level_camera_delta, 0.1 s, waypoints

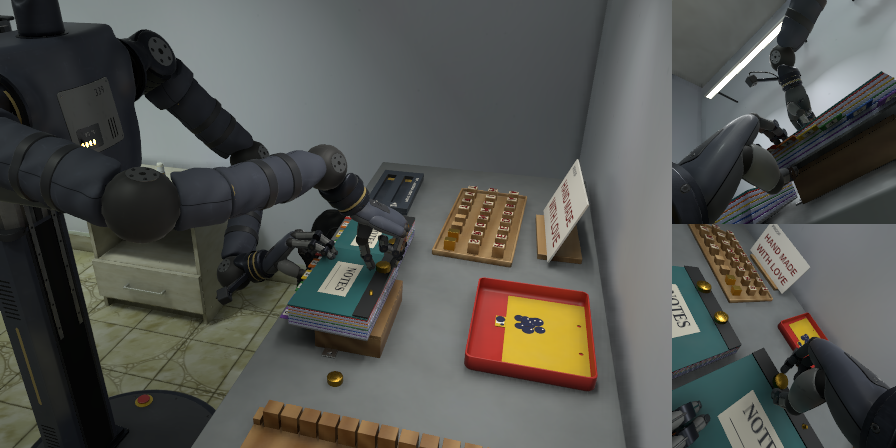R 75 543 926, 0 100 0, 98 0 19, 15, tips 14 26 124, 15 68 125, 7 44 67, -10 40 58, -22 40 53. L -25 585 989, 93 19 -30, -18 98 6, 35, tips 16 -23 124, 24 -73 125, 7 -73 124, -11 -43 56, -22 -42 51. Base. Camera 1433, -1 45 89, 100 2 0

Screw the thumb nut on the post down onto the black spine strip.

R501500499501429500501t500500500i500500501m499500505r500500505l500500505 L500500499500500501485t506450473i497525492m499522492r501500500l501501501 B500500500
